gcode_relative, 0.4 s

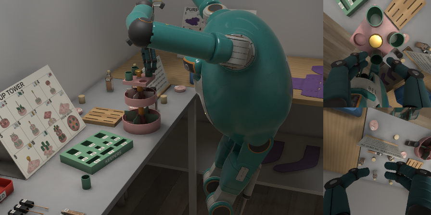R 342 -335 307, -1 0 -100, 5 100 0, 30, tips 0 -24 130, 12 23 131, -12 23 131. L 340 0 254, -2 1 -100, 30 -95 -2, 42, tips 0 30 146, 12 -29 147, -12 -29 147. Base. Camera 293 1791 914, 0 -91 -42, -100 2 -4

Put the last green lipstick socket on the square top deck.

T1 G91 G1 X0.0 Y0.0 Z0.0 A0.0 B0.0 C0.0 S29.3
T2 G91 G1 X21.7 Y43.2 Z36.4 A-0.7 B-0.9 C-2.8 S42.2
